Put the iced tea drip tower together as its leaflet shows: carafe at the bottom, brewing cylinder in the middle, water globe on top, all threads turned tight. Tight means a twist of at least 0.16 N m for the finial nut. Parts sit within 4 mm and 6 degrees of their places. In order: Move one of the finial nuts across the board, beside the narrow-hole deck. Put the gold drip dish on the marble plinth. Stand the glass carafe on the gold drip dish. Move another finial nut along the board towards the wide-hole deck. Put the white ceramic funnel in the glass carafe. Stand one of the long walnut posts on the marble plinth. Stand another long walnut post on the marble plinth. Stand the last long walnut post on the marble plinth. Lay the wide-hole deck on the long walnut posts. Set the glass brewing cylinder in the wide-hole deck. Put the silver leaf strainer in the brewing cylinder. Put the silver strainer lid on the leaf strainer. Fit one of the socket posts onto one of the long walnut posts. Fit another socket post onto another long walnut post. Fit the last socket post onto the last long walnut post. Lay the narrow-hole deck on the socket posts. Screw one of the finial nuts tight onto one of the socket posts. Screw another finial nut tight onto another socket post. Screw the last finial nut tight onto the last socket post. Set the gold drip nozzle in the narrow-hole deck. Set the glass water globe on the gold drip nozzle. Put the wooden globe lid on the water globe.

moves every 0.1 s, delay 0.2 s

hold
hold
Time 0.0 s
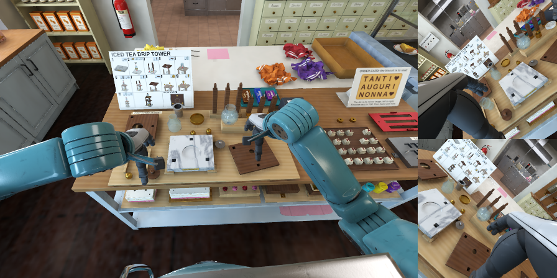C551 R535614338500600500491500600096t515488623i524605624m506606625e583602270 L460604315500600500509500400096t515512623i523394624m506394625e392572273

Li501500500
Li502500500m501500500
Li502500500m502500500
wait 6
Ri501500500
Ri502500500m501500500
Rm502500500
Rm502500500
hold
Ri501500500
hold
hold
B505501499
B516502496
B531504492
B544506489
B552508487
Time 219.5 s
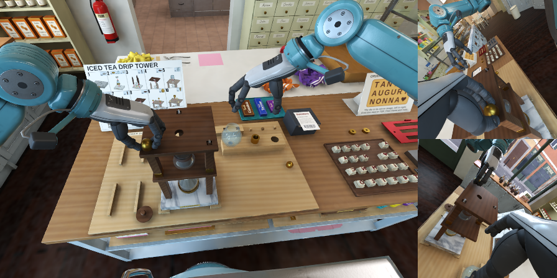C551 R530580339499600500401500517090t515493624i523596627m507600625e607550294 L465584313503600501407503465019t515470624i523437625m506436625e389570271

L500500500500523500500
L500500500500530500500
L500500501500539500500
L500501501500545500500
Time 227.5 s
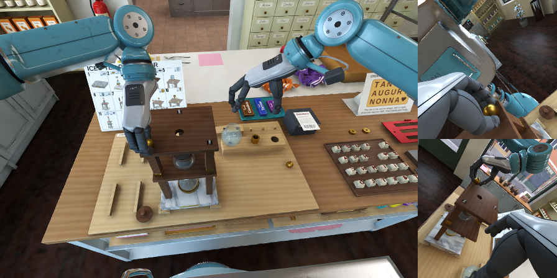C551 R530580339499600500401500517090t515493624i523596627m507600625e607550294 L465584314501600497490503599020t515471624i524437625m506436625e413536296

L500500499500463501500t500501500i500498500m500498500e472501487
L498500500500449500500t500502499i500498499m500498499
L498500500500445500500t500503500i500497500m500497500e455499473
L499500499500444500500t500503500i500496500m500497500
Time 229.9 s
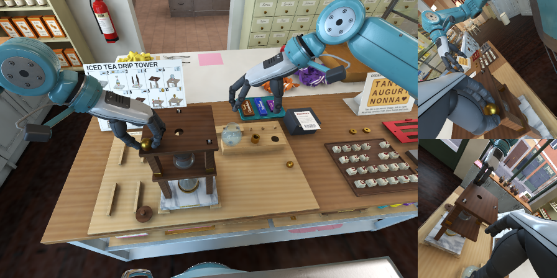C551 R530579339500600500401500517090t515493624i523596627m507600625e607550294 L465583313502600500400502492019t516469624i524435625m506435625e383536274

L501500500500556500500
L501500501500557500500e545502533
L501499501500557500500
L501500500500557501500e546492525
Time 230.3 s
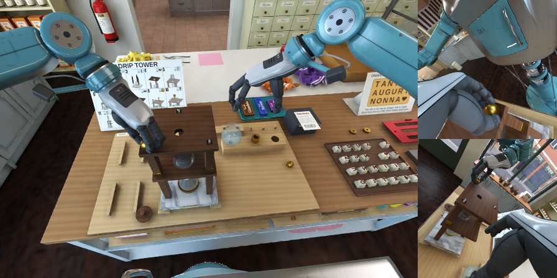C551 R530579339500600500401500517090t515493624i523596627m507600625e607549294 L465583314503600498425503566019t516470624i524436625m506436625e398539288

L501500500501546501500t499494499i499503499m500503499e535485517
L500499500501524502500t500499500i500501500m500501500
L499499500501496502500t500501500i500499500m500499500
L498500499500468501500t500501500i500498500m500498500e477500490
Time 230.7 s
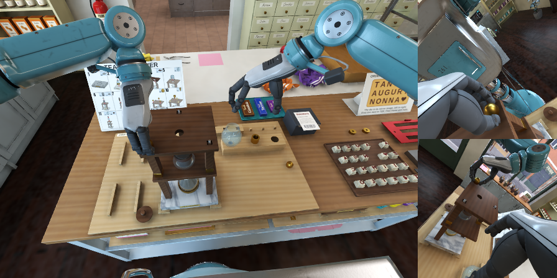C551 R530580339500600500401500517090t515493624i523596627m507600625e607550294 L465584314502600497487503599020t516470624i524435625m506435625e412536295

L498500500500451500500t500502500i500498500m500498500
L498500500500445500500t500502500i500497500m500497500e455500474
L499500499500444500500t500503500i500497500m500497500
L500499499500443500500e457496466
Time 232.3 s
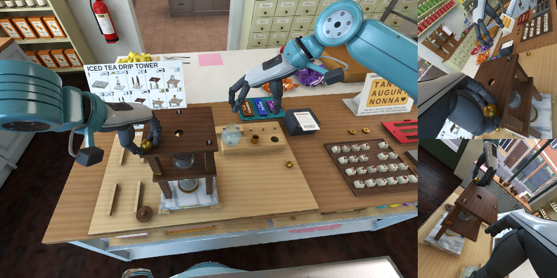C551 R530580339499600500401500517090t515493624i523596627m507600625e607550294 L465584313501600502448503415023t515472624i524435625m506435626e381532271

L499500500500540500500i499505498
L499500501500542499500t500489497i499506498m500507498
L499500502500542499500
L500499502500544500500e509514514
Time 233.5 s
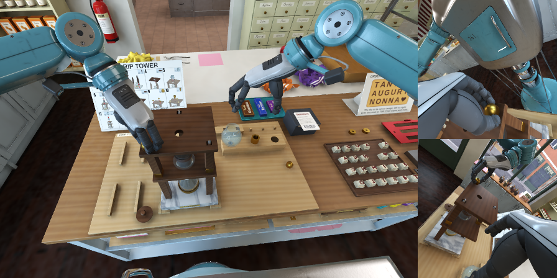C551 R530580339500600500401500517090t515493624i523596627m507600625e607550294 L465584314503600498437504578019t516470624i523436625m507436625e402541290

L501499500501529501500
L500499500500510502500
Lt498492498i500504499m499505498
Lt498494498m499504498
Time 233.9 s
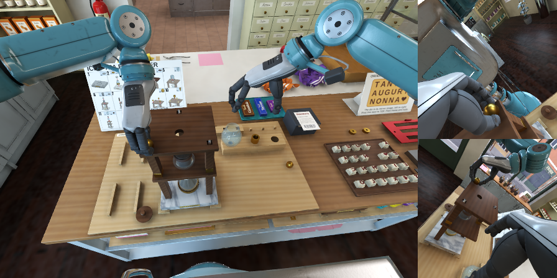C551 R530579339500600500401500517090t515493624i523596627m507600625e607550294 L465584314501600497489503599019t516470624i523436625m507436625e413537296

Lt499496499i500502500m500503499
Lt500499500i500501500m501501500
L499499500501492500500t501500500i499499500m501499500
L499500500501472500500t500501500i499498500m500499500e476499489
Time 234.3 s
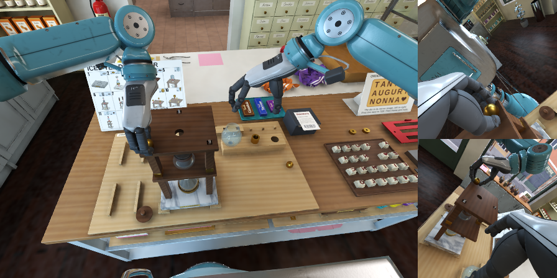C551 R530579339499600500401500517090t515493624i523596627m507600625e607550294 L465584314500600497489503599021t516471624i524436625m506436625e413537296

L499500500500454500500t500501500i500498500m500498500
L498500499500445500500t500502500i500497500m500498500e456500475
L499500499500443499500t500503500i500497500m500497500
L499500499500444499500t500502500i500498500e456496466
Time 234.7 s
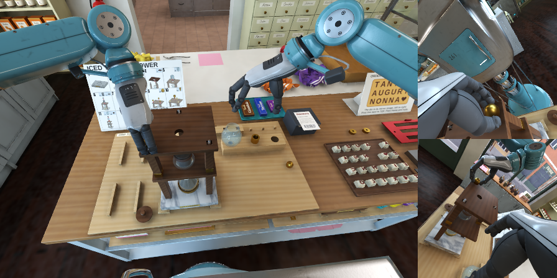C551 R530580339499600500401499517090t515493624i523596627m507600625e608550294 L465584314501600499429502570026t516473624i523432625m507433626e400537289

L499500499500444499500t500502500m500497500
L500500500500444499500i500499500
L500500499500446499500t499502500e475480469
L500500499500452499500
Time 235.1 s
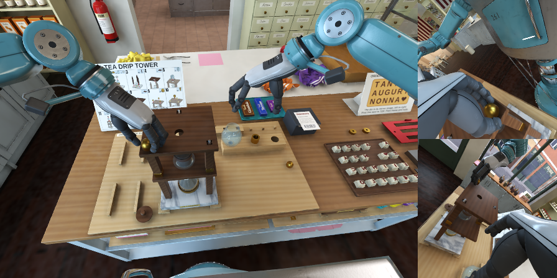C551 R530579339499600500401499517090t515493624i523596627m507600625e608550294 L465584314502600500400502496030t516475624i523431625m507430626e384534275

L501499499500458499500
L501500498500461500500t500496500i500504500m500505500
Re500500500 L501500499500460500500m500506500e499505500
L501500499501459499500t500496500i500505500m500506500e504521508
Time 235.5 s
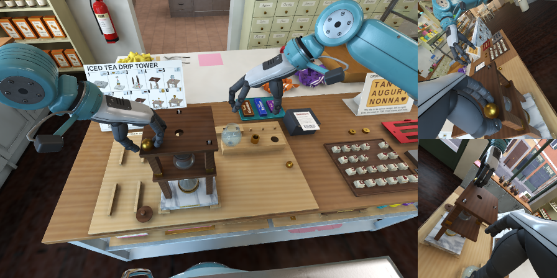C551 R530580339499600500401500517090t515493624i523596627m507600625e607550294 L465584313501600501417501444030t515476624i523431625m507431626e379527268

L501499501501468499500t500496500i500504500
L500499501501484499500t500499500i500501500m499502499e503509506
L500500500500506500500t500494498i500502499m499504498
L499501500499527501500t501489497i500504498m499506497e493491490
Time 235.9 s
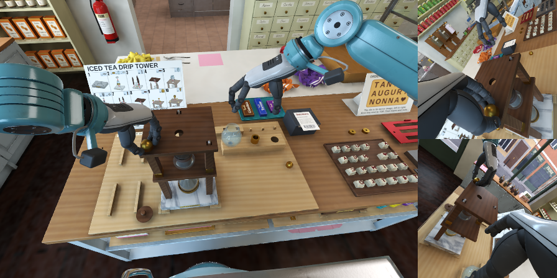C551 R530580339499600500401500517090t515493624i523596627m507600625e607550294 L465584313501600503447503415022t515472624i523436625m506435626e381532271

L499500501500539500500e495484490
L499499501500541499500t500489497i499505499m500507498
L499499501500540499500
L500499502500541500500
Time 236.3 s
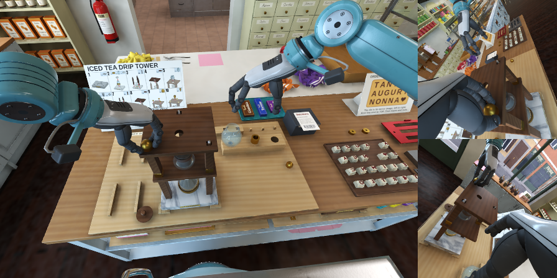C551 R530580340499600500401499517090t515493624i523596627m507600625e607550294 L465585313501600501415502448019t516470624i524436625m506436625e379530269

L500499502500546500500
L500499501500550499500
L501499501500553499500
L501499501500555500500e536506535
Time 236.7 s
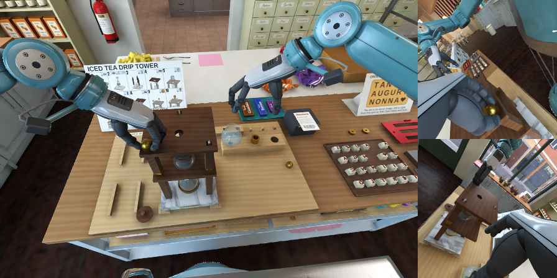C551 R530580339500600500401500517090t515493624i523596627m507600625e607550294 L464585314503600500401503511019t516470624i523437625m506436625e384536276

L501499501500557500500t498490498m500506498
L501499501501557501500e545500532
L501499500501557501500
L501499500501554501500t499492498i500503499m500505498e545493523
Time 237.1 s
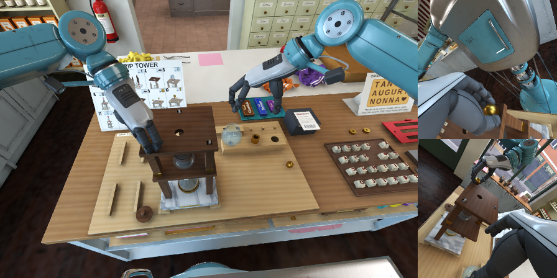C551 R530580339500600500401500517090t515493624i523596627m507600625e607550294 L465584314503600498441504580019t516470624i523437625m506436626e401537289

L501499500500535501500t500497499i500501500m500502499
L500499500500511502500t500501500i500499500m500499500
L499500500501482501500t500501500i500499500m500499500e486498494
L498500500501458501500t500502500i500498500m500498500
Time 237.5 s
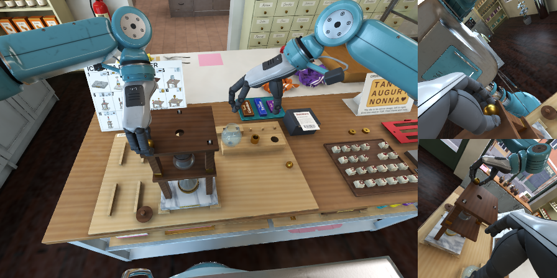C551 R530580339499600500401500517090t515493624i523596627m507600625e607550294 L465584314501600497487504599021t516471624i524436625m506435626e412536295

L498500500500446501500t500502500i500498500m500498500e456498476
L499500499500444500500t500504500i500495500m500495500
L499499499500443500500
L499500499500443499500e459493464
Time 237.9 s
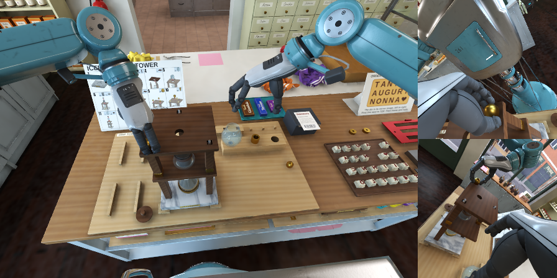C551 R530579339499600500401499517090t515493624i523596627m507600625e608550294 L465584314502600499427502568027t516474624i524433625m506432626e397535287

L499500499500444499500t499501500
L499500499500446499500m500500499e473483468
L500500499500452499500
L501499499500458499500e491479483
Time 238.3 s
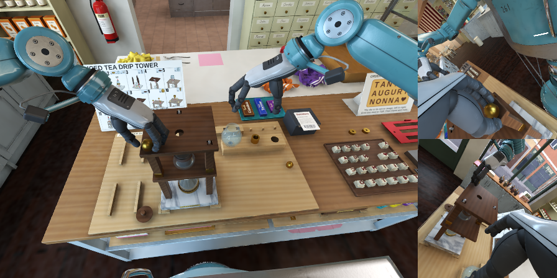C551 R530579339499600500401500517090t515493624i523596627m507600625e608550294 L464583314502600501401502484032t515476624i524430625m506429625e382530273

L501499499500462500500t500498500i500501500m500501500
L501500498500462500500t500495500i500505500m500504500e498497497
L501501498500461500500e499514504
Re500502500 L500500501501462499500t500495500i500505500m500505500e504520510
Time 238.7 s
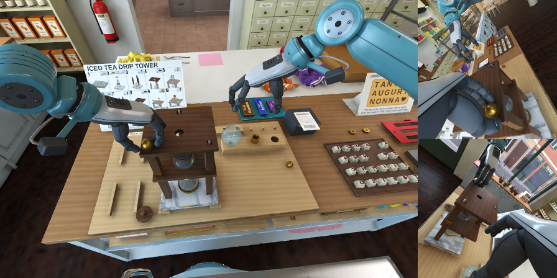C551 R530580339499600500401499517090t515493624i523596627m507600625e607550294 L465584313501600501426501433026t515473624i524433625m506432625e380525269

L500499502501475499500t500500499i499500500m501500500
L501498501501493499500t500496499i500501500m500501500
L500500499500514500500t501491498i499503499m500503499e496492495
Re501499499 L499501500499530501500t501488497i500506498m500505498e495483489
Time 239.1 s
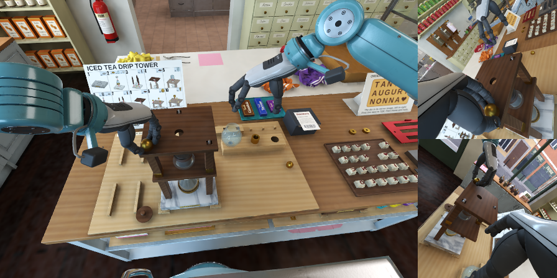C551 R530580339499600500401499517090t515493624i523596627m507600625e607550294 L465584313501600503447503415023t515472624i523434625m507433625e381530271

L499500501500537500500m500505498
L499500502500538499500t500490497i499507498m500506498
Re500501500 L499500502500539499500e503503505
L500500501500541500500
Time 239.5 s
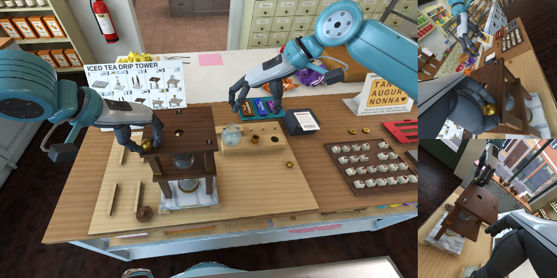C551 R530580339499600500401500517090t515493624i523596627m507600625e607550294 L465584313502600501410502456019t516469624i524435625m507434625e379527268

L500499501500544500500i499506499
L501500501500548500500
L501500501500552499500e528510531
L501500501500555500500
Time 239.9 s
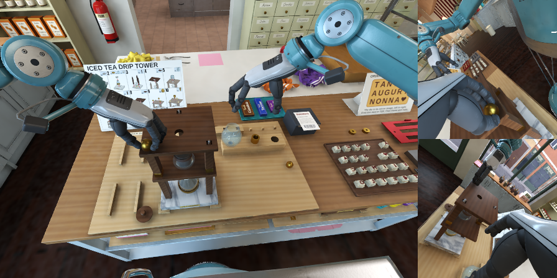C551 R530580339500600500401500517090t515493624i523596627m507600625e607550294 L465584314502600500402502521019t516469624i524436625m507435625e384531276

L501500500500557500500
L502500500500557500500e546503533
L501499501500557501500
L501499500501554501500
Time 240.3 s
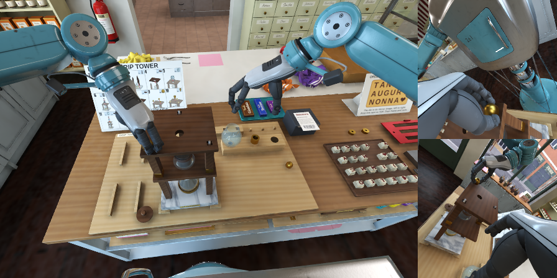C551 R530580339500600500401500517090t515493624i523596627m507600625e607551294 L465585314503600498441504580019t516469624i524436625m507435625e401535290

L501499500500536501500
L500499500500515502500
hold
hold
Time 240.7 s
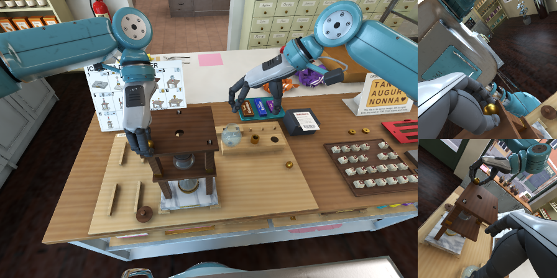C551 R530580339500600500401500517090t515493624i523596627m507600625e607550294 L465584314501600497489503599019t516469624i524436625m507435625e413535296

L500499500500499500500t499492498i500504499m500504499
L500499499500495500500t500497499i500502499m500502499
L500500499500476500500t500501500i500499500m500499500e481498492
L499500499500456500500t500501500m500499500
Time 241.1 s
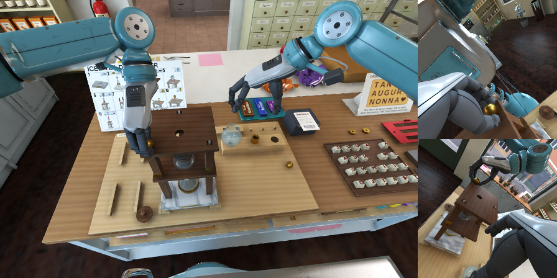C551 R530580339499600500401500517090t515493624i523596627m507600625e607550294 L465584314501600497487503599020t515470624i524436625m507434625e412535295

L498499500500446500500t500501500i500498500m500498500e456499476
L498499500500444500500t501502500i500497500m500498500
L499500499500444500500t501503500i500496500m500497500e457493467
L500500499500444499500
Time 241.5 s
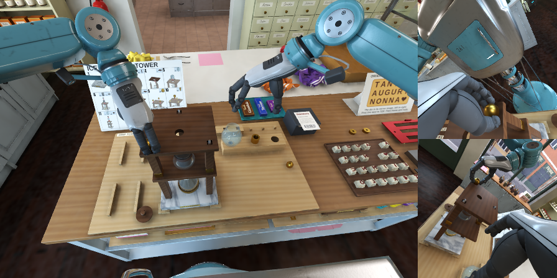C551 R530579339499600500401499517090t515493624i523596627m507600625e608550294 L465584314501600499425502566024t515472624i524433625m507432625e396534286

L500500499500445499500t500503500m500499500
Re500501500 L499501499500446499500e475481469
L500500499500452499500t499502500
L501499499501460499500
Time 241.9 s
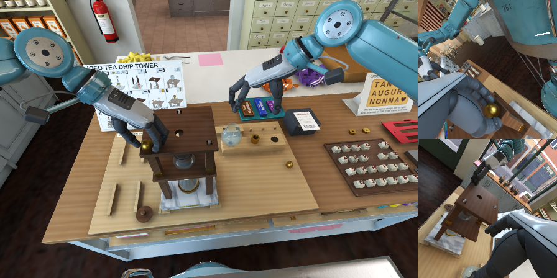C551 R530580339499600500401499517090t515493624i523596627m507600625e608550294 L465584314502600500402502482030t516475624i524430625m507430625e382528273

L501500499501464500500t499499501i500502500m500502500
L500500498500464500500t500496501i500505500m500505500e499492496
L501500499500463499500i500505500m500505500e500508503
L501500500500463499500t500499500i500501500m500501500e503518510
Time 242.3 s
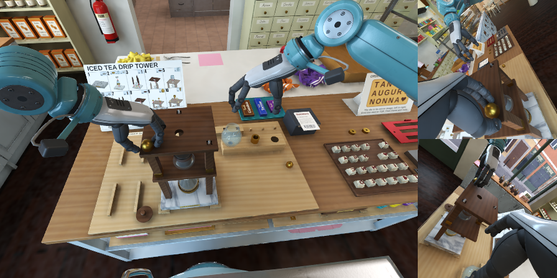C551 R530580339499600500401500517090t515493624i523596627m507600625e607551294 L465584313501600502421502439028t515475625i524432625m507432625e380522268

L500499501500474499500t500496498i499501499m500501499
Lt501492497i499503499m500503498
L500500500500510500500t501488497i499505499m499505498
Re500501500 L500501500500528501500e494495491
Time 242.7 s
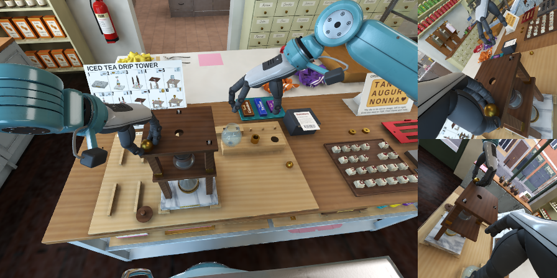C551 R530580339499600500401500517090t515493624i523596627m507600625e607551294 L465584313501600502448502415022t515471624i523434625m507434625e381526271

L499500501500536500500i500505499m500505499e496488491
L499499501500538499500i499506498m500506498
L499499502500538499500t500490497
L500500502500538500500i499506498m500506498
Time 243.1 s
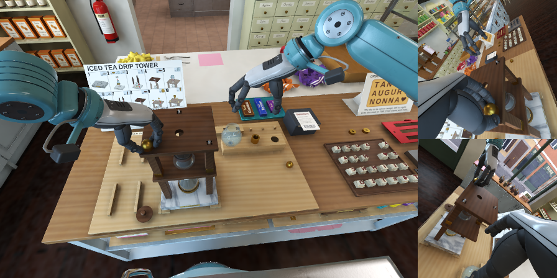C551 R530580339499600500401499517090t515493624i523596627m507600625e607551294 L464584313502600501412502453019t516469624i523435625m506435625e380524268

L500500501501542500500
L501499500500547499500
L501499501500551499500e525514530
L501500501500554500500
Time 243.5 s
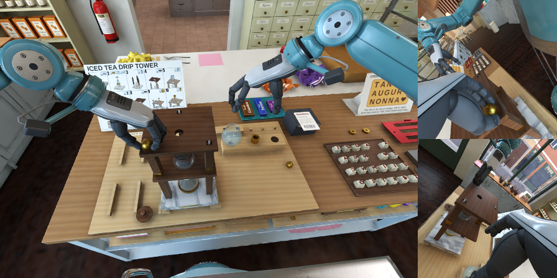C551 R530580339500600500401500517090t515493624i523596627m507600625e607551294 L465584314503600500401503515019t516469624i524436625m506435625e384531275

L501499501500556500500e540506535
L502499500500557500500t499490497
L502499500500557501500e547499529
L501499500501557501500
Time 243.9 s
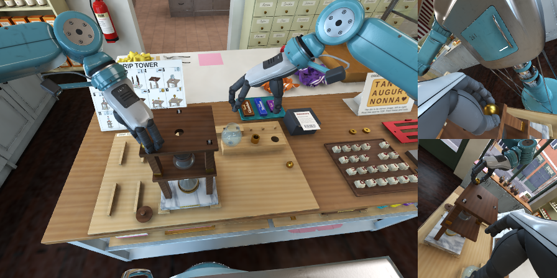C551 R530579339500600500401500517090t515493624i523596627m507600625e607550294 L465584314503600498436504576019t516469624i524436625m506435625e399534288

L501499500501542501500t500495499i500503499m500503499
L500499500500519501500t501500500i500499500m500500499
L499499500500490502500t500501500m500499500e493497496
L498500499500464501500t500501500i500498500m500498500
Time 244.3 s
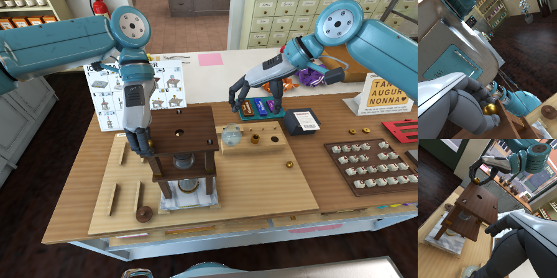C551 R530580339500600500401500517090t515493624i523596627m507600625e607551294 L465584314502600497486503599022t516471624i524434625m506434625e412534295

L498500499500449501500t500502500i500498500m500498500e459499479
L498500499500444500500t500503500i500497500m500497500
L499500499500444500500e455496468
L500499499500444500500t500503500
